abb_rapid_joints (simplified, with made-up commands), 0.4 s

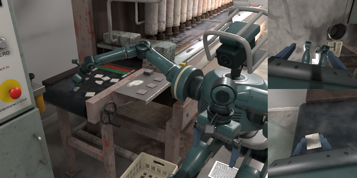R joints 15 112 -37 72 -90 48 45, 342 -801 816, 28 -55 -79, -89 -46 1, 47. L joints 129 36 -100 102 -57 97 -115, 395 132 930, 0 0 -100, 0 -100 0, 110. Torso joints 154. Base. Camera 955 394 1433, -61 -66 -44, -73 68 -2
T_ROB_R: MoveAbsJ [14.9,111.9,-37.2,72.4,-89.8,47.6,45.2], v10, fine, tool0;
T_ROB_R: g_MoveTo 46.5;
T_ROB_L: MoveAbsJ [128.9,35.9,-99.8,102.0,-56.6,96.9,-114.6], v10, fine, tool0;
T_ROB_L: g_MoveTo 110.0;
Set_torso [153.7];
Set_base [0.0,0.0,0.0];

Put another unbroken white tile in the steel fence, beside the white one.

T_ROB_R: MoveAbsJ [16.6,113.4,-38.1,71.9,-87.9,48.8,43.1], v20, fine, tool0;
T_ROB_R: g_MoveTo 41.7;
